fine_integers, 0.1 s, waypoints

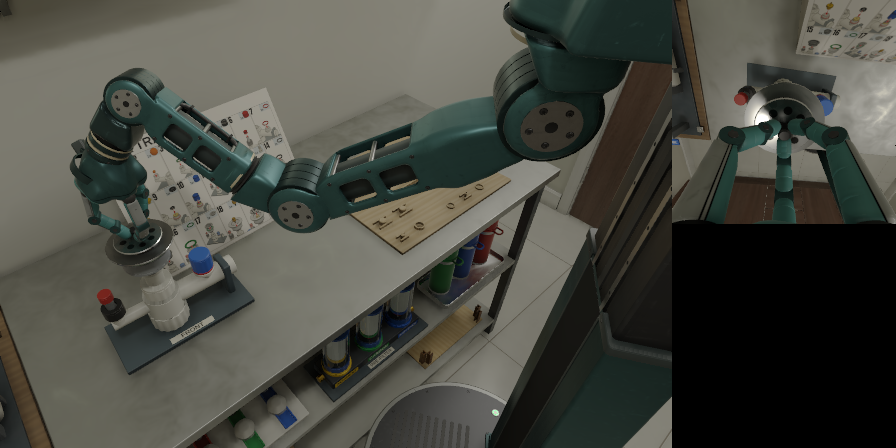R 658 81 256, 2 -2 -100, -84 -54 0, 11, tips 0 -13 153, 12 7 153, -12 7 152. Base. Camera 171 529 783, 21 -70 -68, -96 -27 -2
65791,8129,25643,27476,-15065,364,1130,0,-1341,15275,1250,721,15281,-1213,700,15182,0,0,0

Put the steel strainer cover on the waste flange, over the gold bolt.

65775,8136,24783,27478,-15057,355,0,0,-619,14956,442,117,14855,-575,379,14866,0,1,-3
